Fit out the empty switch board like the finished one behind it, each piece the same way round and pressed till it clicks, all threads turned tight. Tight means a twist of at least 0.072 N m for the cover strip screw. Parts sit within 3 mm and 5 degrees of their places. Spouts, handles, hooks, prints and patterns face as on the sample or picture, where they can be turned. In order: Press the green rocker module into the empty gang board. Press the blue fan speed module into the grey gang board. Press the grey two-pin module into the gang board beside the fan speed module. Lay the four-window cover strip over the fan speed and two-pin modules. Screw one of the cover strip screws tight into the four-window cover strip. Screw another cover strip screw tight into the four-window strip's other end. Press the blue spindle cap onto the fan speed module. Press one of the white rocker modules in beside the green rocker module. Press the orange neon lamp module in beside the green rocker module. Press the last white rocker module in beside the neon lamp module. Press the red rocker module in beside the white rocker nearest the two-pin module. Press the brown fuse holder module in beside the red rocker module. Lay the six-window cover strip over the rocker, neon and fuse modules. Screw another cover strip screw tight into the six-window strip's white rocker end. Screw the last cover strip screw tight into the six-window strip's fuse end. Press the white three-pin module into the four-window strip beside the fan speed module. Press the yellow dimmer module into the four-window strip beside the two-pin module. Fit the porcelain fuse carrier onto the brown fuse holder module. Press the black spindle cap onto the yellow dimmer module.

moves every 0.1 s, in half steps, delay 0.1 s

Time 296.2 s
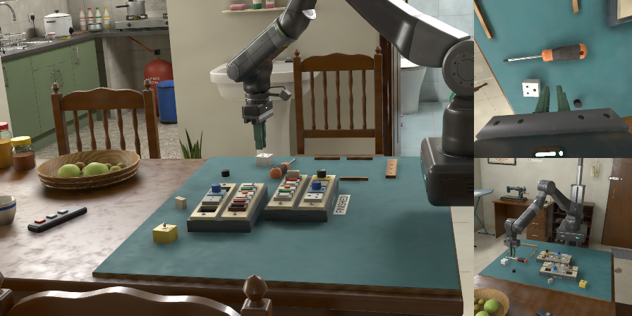C515 R512619724501600499459500409013e554499665

R512516560502512501500
R507518535502506501500
R504516517502504501500
hold
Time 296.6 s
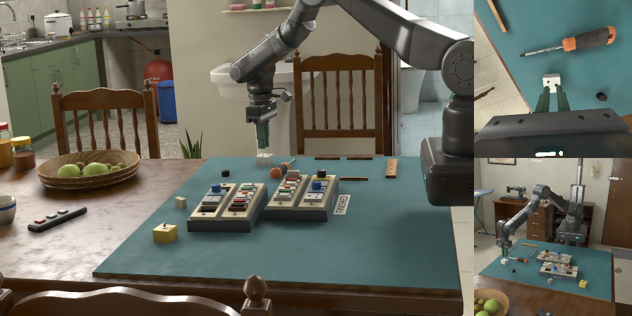C515 R514623736500600500452500412013e555508673

hold
hold
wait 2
R500498494
hold
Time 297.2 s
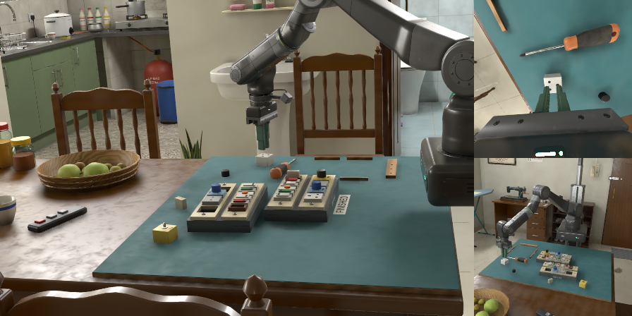C515 R514624736500600500451500413013e555509674

hold
hold
R501500498500500500540
R501502498500500500540
R503508497500500500540
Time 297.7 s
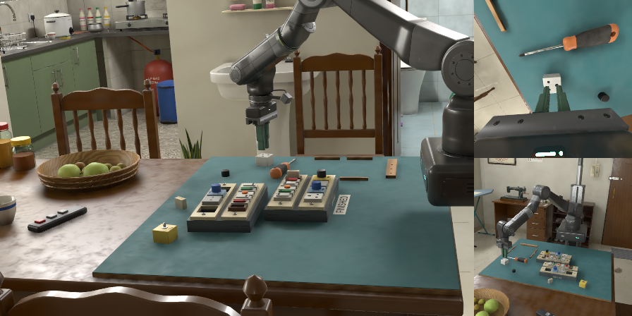C515 R514624736500600500451500413013e555509674

R501516496500500500537
R501522496
R501522496
R503516497
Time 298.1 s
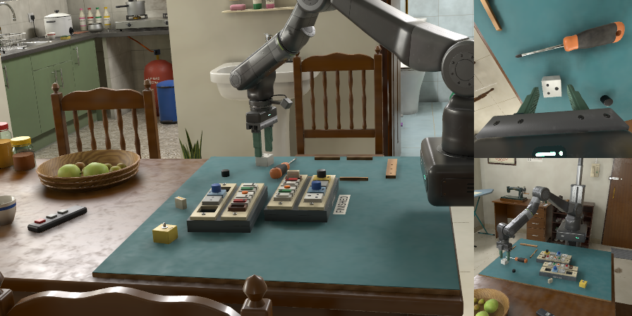C515 R514628735500600500451500413056e554511674

R501508498
hold
R501498498
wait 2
R501498498500500500460
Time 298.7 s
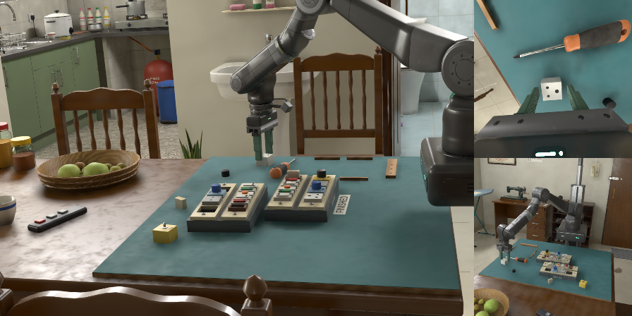C515 R514630735500600500451500413056e554513675

R501498498500500500460
R501498498500500500460
hold
R501498498500500500460
R501498498500500500490
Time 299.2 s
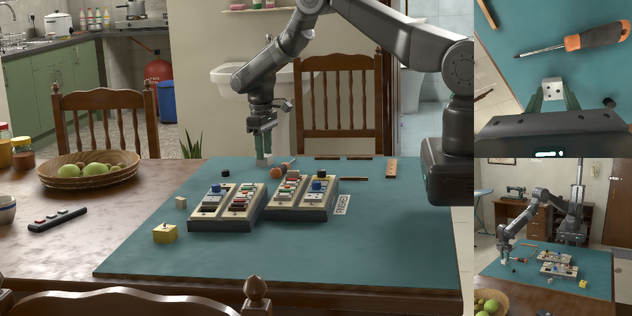C515 R514630735500600500451500413039e554513675

R501494496500500500490
R500488494502498501490
R494472479502488501500
R485454456500472500500
R474440428500454500500
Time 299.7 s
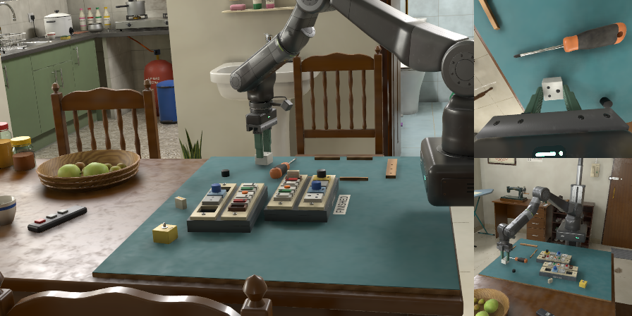C515 R514627734500600500454500411039e554510673

R467440406500438500500
R462454394500430500500
R460474390500428500500
R460490390500428500500
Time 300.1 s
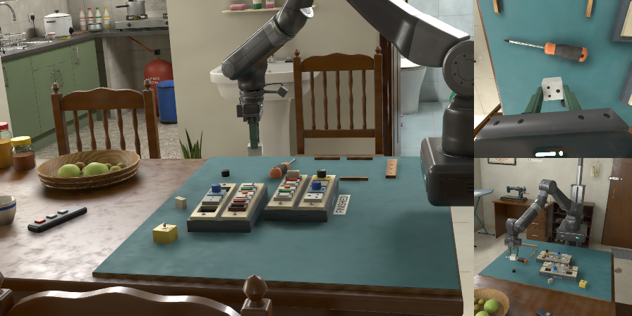C515 R507616715500600500495500400039e552497661

R460496390500428500500
R460498390498428499500
R460498390498426499500
R461498391500426500500
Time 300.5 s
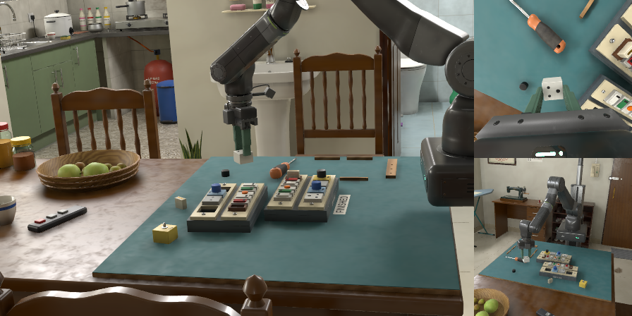C515 R498615692500600500548500412039e547491647

R461498391499428502500
R462498394499430502500
R462498399500434500500
R469502416500444500500
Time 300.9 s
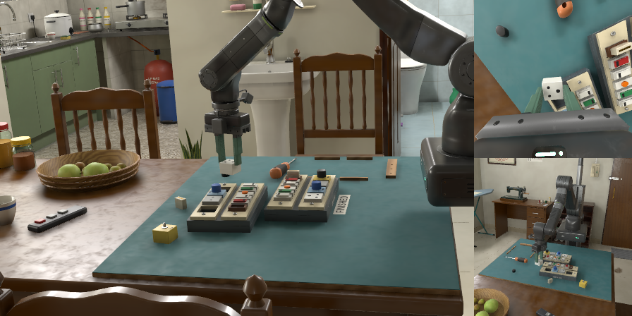C515 R489615668500600500586500450039e543489633

R480512441500460500500
R489518467499478502500
R496520486499490502500
R501514496
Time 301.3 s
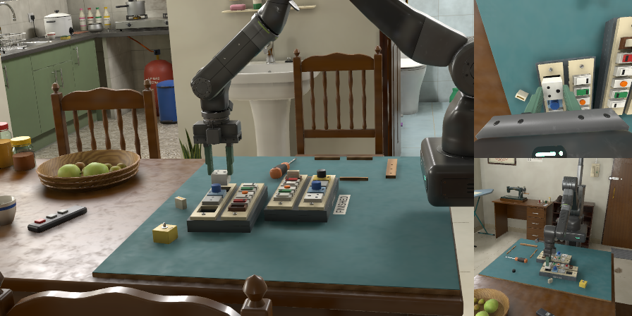C515 R484618655500600500598500479039e540490625

hold
hold
hold
R500498500
hold
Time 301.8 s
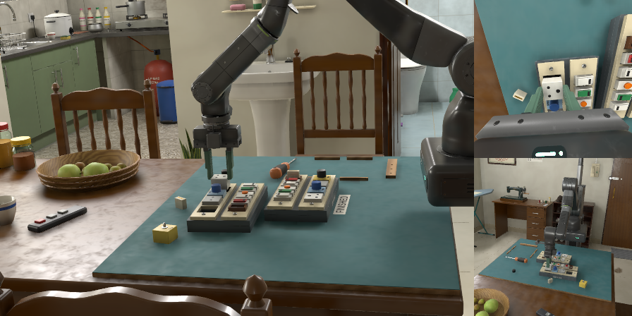C515 R484620654500600500598500480039e539491625

hold
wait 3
R503500500
R504504501
R504510501
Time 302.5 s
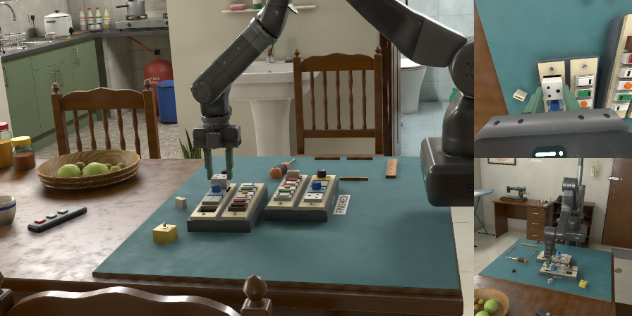C515 R484620654500600500598500480039e539491625

R502512501
R500506500
hold
R501498498
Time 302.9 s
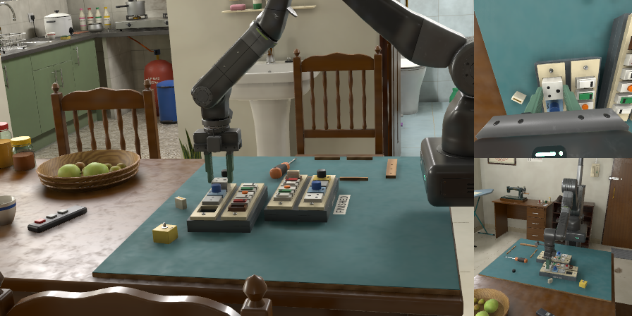C515 R484622655500600500598500480039e538493626

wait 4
R502500501
hold
R503498500
hold
hold
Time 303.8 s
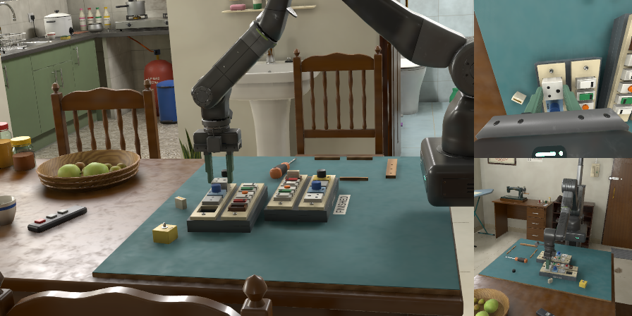C515 R484622655500600500598500480039e538493626

R501504498
R500510500
R502514501
R503516500
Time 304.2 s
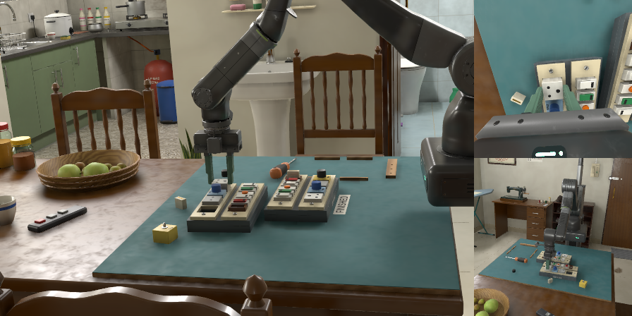C515 R484623655500600500598500480039e537494626

R504518498
R504524498
R503526500
R503528500
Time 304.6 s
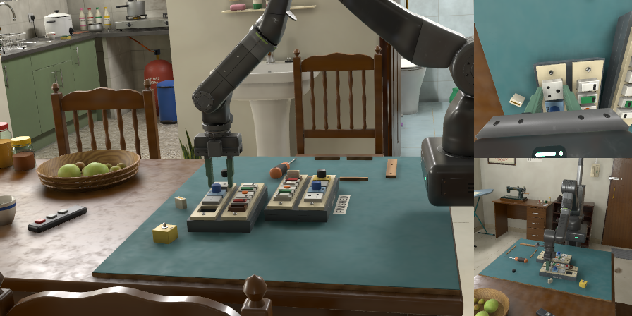C515 R484625655499600500598501480039e537495626

R503528500
R504520498
R504514498
R504508498
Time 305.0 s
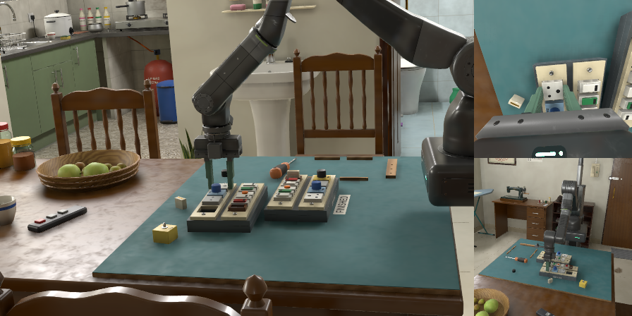C515 R484626655499600500598501480039e536496626

R504504498
R503500500
hold
hold
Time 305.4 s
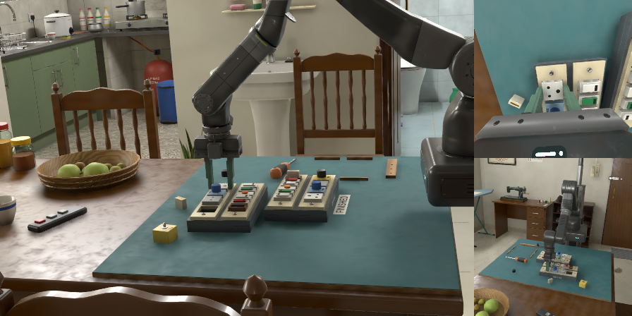C515 R484626655499600500598501480039e536496626

R503500500498500499517
hold
hold
hold
hold
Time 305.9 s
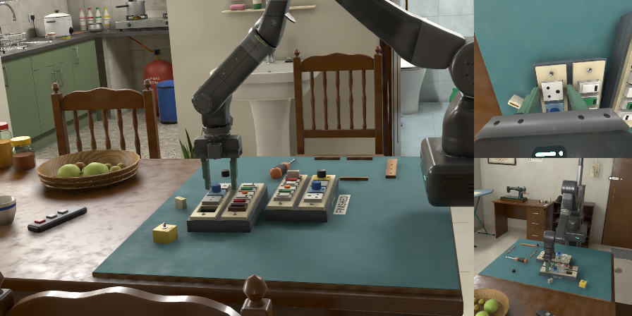C515 R484626655500600500598500480056e536496626

hold
R501494498
R501488498
R496476489500502500500
R488460474500504500500
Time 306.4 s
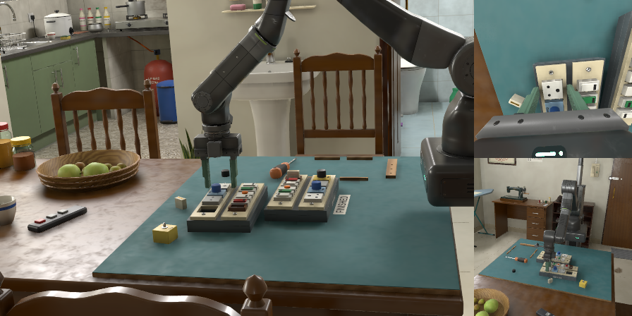C515 R484625655500600499598500480056e537495626

R475456450502506501500
R461466422502508501500
R447480402500510500500
R442492393500512500500
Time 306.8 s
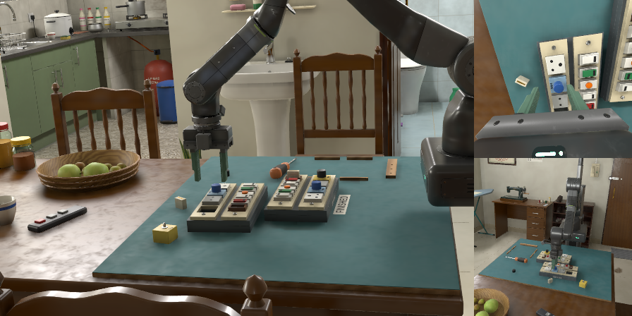C515 R478617642499600500597501475056e538491619

R441498390500514500500
R443498388500514500500
R443500391500512500500
R445500398499512502500
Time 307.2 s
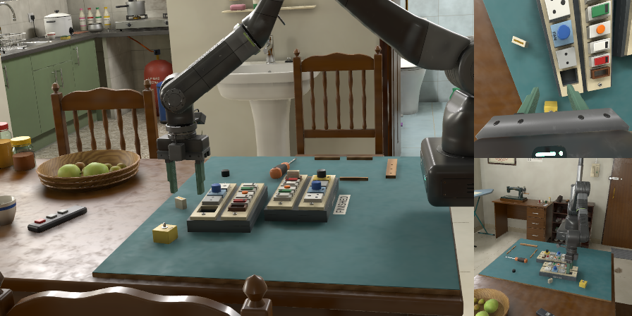C515 R465617618500600501594500466056e534496605

R453512413499510502500
R463528432499508502500
R478534455500506500500
R488526477
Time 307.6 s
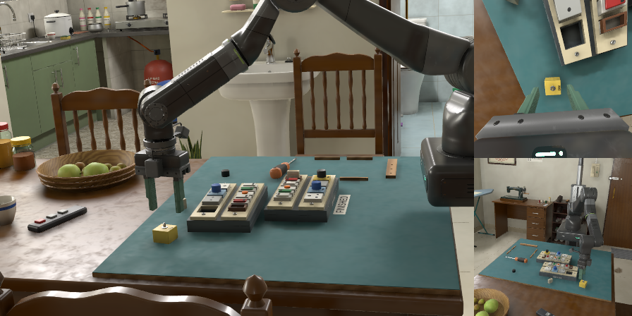C515 R455621600500600500591500459056e530504594

R496514492
R500504500499500502500
hold
hold
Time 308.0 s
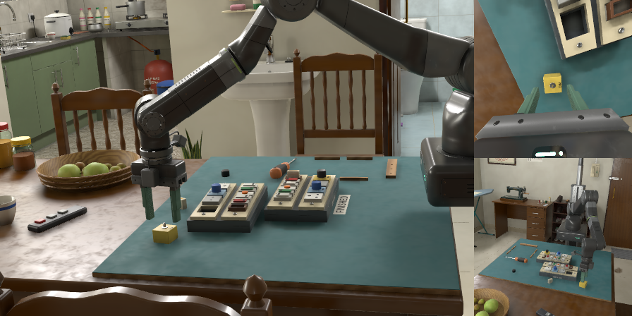C515 R454624598500600500591500458056e528509592

hold
hold
hold
R503498503
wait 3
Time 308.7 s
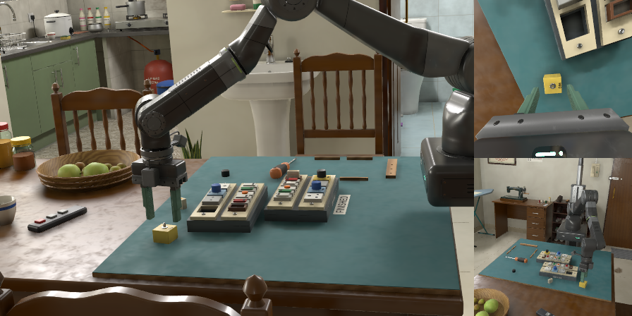C515 R454624598500600500591500458056e528508592

R503508503500502500500
R503518503
R503524503
R503524503
R502516501
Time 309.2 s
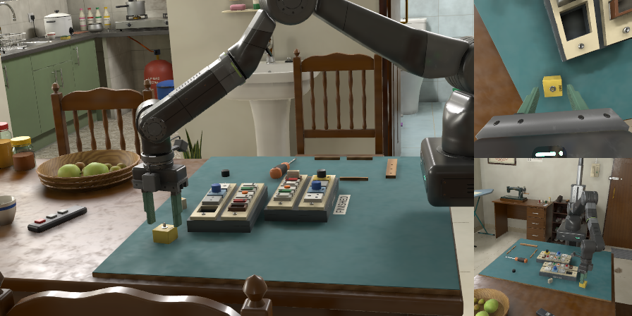C515 R455627599500600500591500458056e527511592

R502508501
hold
hold
hold
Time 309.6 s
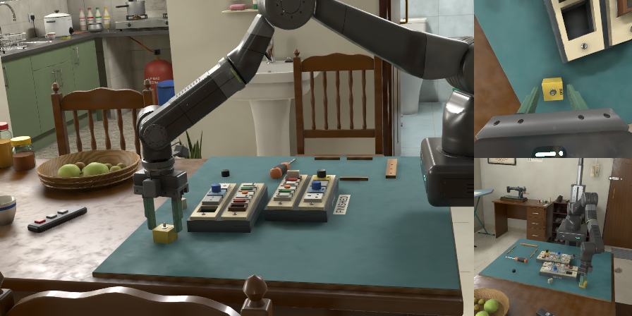C515 R455630599500600500591500458056e526512592

R502498501500502500460
R503498500500502500460
R503498500500500500460
hold
R502498501500500500460
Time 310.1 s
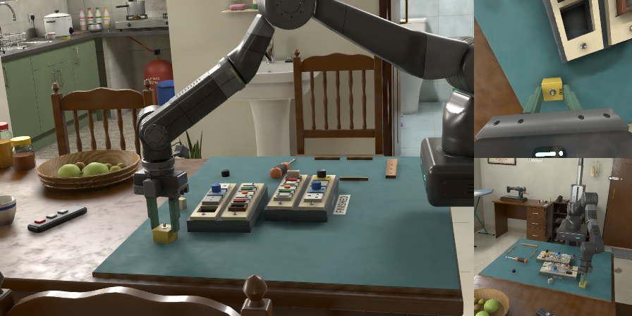C515 R455630599500600500590500457039e526512592

hold
R502496501
R502490501499498502500
R505474504499488502500
R508456506500474500500
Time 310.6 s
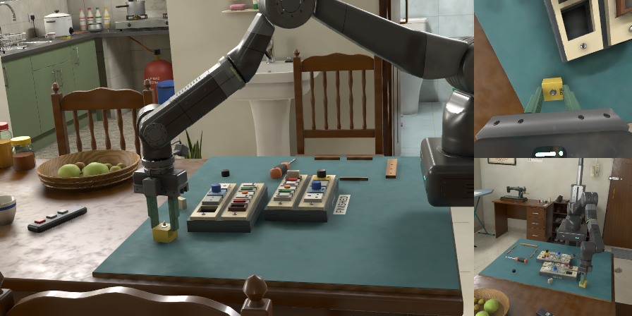C515 R455629599500600500591500459039e527512592

R512442510500458500500
R515440513500442500500
R518452516500432500500
R520472514500430500500
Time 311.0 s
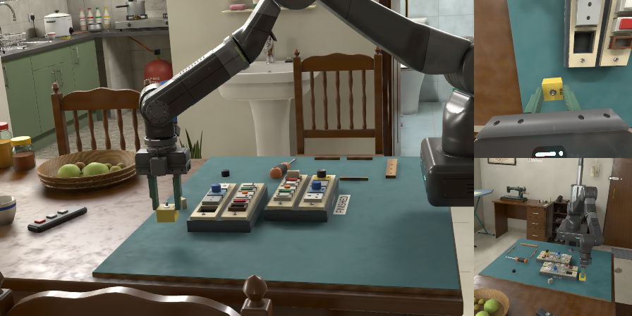C515 R457617601499600500600501493039e530503593

R520488514500430500500
R518496516501430498500
R518498516501430498500
R518498516500430500500
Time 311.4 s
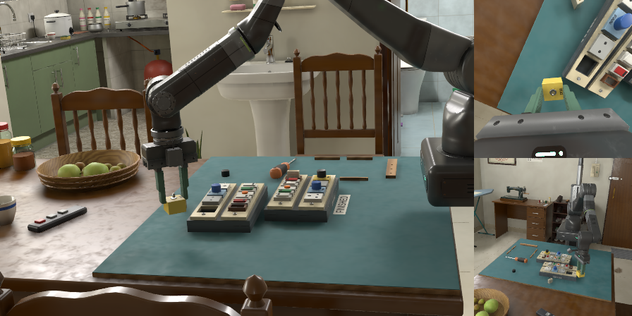C515 R461615604500600500590500544039e533499595

R518496516500430500500
R518498516500428500500
R518500516500428500500
R518498516498430499500
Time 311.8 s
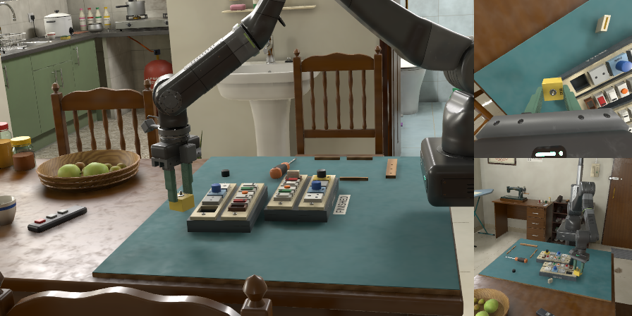C515 R464615608500600500555500583039e534496597

R517498514500430500500
R518498516500430500500
R520498514500430500500
R518498516500428500500
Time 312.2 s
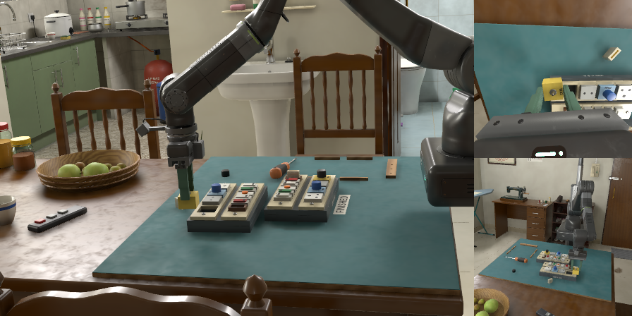C515 R468615611500600500506500600039e535494599

R518498516500428500500
R518498516500430500500
R520498514500430500500
R518498516500428500500
